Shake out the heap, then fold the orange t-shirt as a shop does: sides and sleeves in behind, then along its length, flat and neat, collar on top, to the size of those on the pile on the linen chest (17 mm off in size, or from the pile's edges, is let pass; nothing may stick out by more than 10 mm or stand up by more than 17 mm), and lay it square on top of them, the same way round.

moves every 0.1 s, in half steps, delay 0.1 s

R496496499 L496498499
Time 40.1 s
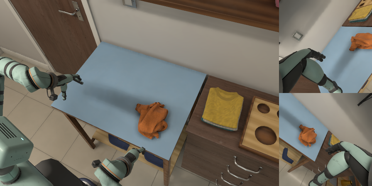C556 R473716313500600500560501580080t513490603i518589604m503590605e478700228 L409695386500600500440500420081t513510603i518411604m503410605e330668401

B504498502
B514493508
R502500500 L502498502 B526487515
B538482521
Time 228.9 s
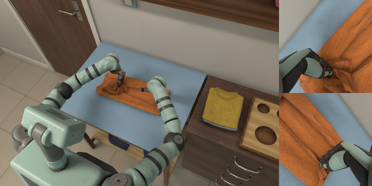C556 R498777412482590461537543582000t512537604i518542605m503539604e514735337 L445774449482590461462457418000t514468605i518458605m503463606e379732410

hold
hold
hold
hold
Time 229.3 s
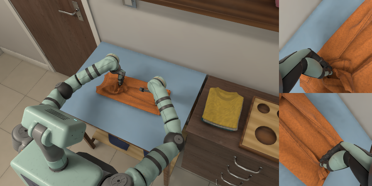C556 R498777412482590461537543582000t512537604i518542605m503539604e514735337 L445774449482590460462457418000t514468605i518458605m503463606e379732410

hold
hold
hold
hold
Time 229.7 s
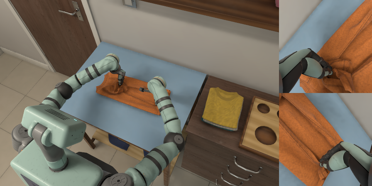C556 R498777412482590461537543582000t512537604i518542605m503539604e514735337 L445774449482590461462457418000t514468605i518458605m503463606e379732410

hold
hold
hold
hold
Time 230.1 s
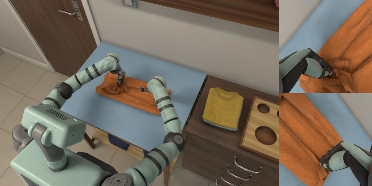C556 R498777412482590461537543582000t512537604i518542605m503539604e514735337 L445774449482590461462457418000t514468605i518458605m503463606e379732410

hold
hold
hold
hold
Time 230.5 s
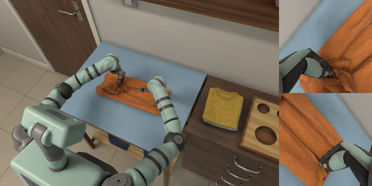C556 R498777412482590461537543582000t512537604i518542605m503539604e514735337 L445774449482590460462457418000t514468605i518458605m503463606e379732410

hold
hold
hold
hold
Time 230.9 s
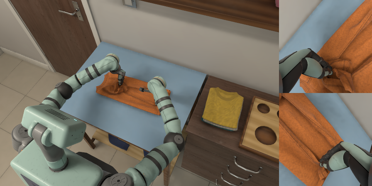C556 R498777412482590461537543582000t512537604i518542605m503539604e514735337 L445774449482590461462457418000t514468605i518458605m503463606e379732410

hold
hold
hold
hold
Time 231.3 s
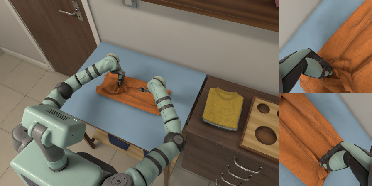C556 R498777412482590461537543582000t512537604i518542605m503539604e514735337 L445774449482590461462457418000t514468605i518458605m503463606e379732410

hold
hold
hold
hold
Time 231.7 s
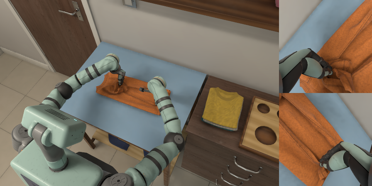C556 R498777412482590461537543582000t512537604i518542605m503539604e514735337 L445774449482590461462457418000t514468605i518458605m503463606e379732410

hold
hold
hold
hold
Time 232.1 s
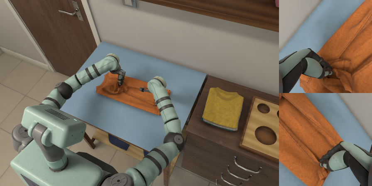C556 R498777412482590461537543582000t512537604i518542605m503539604e514735337 L445774449482590460462457418000t514468605i518458605m503463606e379732410

hold
hold
hold
Rt505530482i497478487m501492495 Lt504465480i497523487m501510493
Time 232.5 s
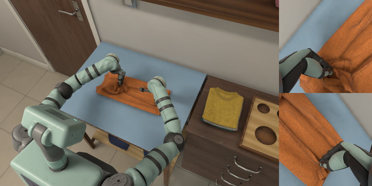C556 R498777412482590461537543582000t512537604i518542605m503539604e514735337 L445774449482590460462457418000t514468605i518458605m503463606e379732410

Rt503515492i498490494m500501498 Lt502480490i498511494m500500497
Rt501495500i500506500m500512501 Lt500500498i500494500m500485502
Rt501486501i500513500m500516502 Lt499510500i500488500m500486501
Rt502483502i502512500 Lt498514501i501486500m501485500
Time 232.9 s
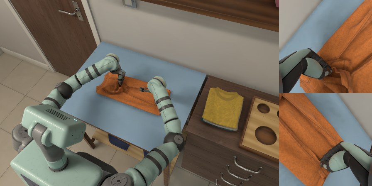C556 R498777412482590461537543582000t512536603i517547606m503545603e514735337 L445774449482590460462457418000t514465603i516455605m503455606e379732410

Rt501487501i501509499m501510501 Lt499510501i501490500
Rt500495500i500503500m500503500 Li501496500m500496499
Rt499500500 Lt500501500i501500500
Rm500499500 Li500501500
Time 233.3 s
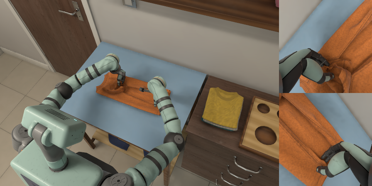C556 R498777412482590461537543582022t513522604i518556605m503557605e514735337 L445774449482590460462457418020t513477604i518444605m504444605e379732410

Rt500501500i500499500
hold
hold
R500496500 L500496498502500500500
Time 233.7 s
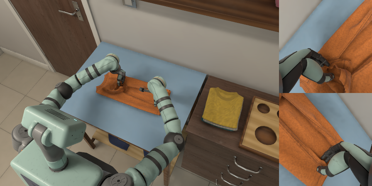C556 R498777412482590461537543582020t513523604i518556605m504556605e514735337 L445774449482590460462457418020t513477604i518445605m503444605e379732410

R503494504 L501494504504500499500
R505492511 L505490511506500497500
R508490515502500498500 L508488515511500495500
R508486515506500497500 L508486517513500496500
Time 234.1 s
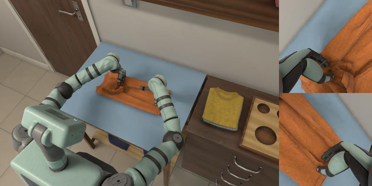C556 R499776414482590461537543582020t513523604i518555605m504556605e513734338 L446773451484592464462460416020t513477604i518445605m503444605e379732410

R509482511509500495500 L506482515515500494500
R509480509511500493500 L506478513515500492500
R507476509515500494500 L504478513515500492500
R505474507517500494500 L502476512515500494500
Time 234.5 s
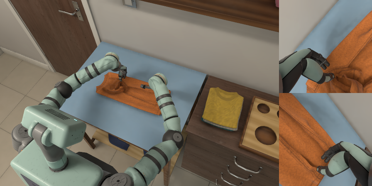C556 R501773417486594468539535585020t513523604i518555605m504556605e513733339 L448770455488596474460472413020t513477604i518445605m503444605e379731411

R503474504515500494500 L500474512515500494500
R504474503515502492500 L499472508515500492500
R500472498515500492500 L493472505515500492500
R499470496515500494500 L492472503515500494500
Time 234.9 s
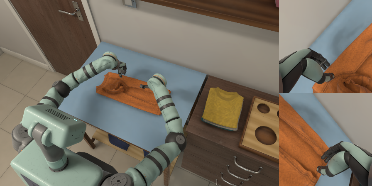C556 R502767419492598481541521589020t513523604i518555605m504556605e516732335 L448764459494599487459486410020t513477604i518445605m503444605e374730412

R499468494515500494500 L492472501513500494500
R499468494515500494500 L490472499511500495500
R499468494513500494500 L490472501511500495500
R499470492511500495500 L490474499509500495500
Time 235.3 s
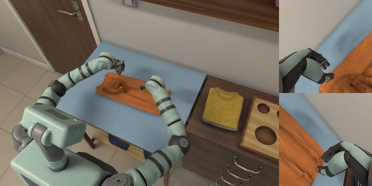C556 R503761419496599491542510590020t513523604i518555605m504556605e519732333 L447759460497600495459495409020t513477604i518445605m503444605e371730413

R499476492509500495500 L490478499506500497500
R499484496506500497500 L494486499504500499500
R498490498 L498492498
hold
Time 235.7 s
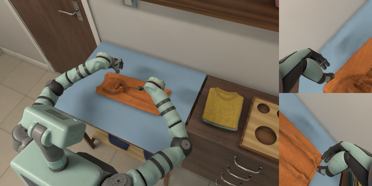C556 R503757418498600497542504591020t513523604i518555605m504556605e521731331 L446756460499600500459499409020t513477604i518445605m503444605e368729413

hold
hold
R497496496 L496496497
R495496493 L493496495 B502499500
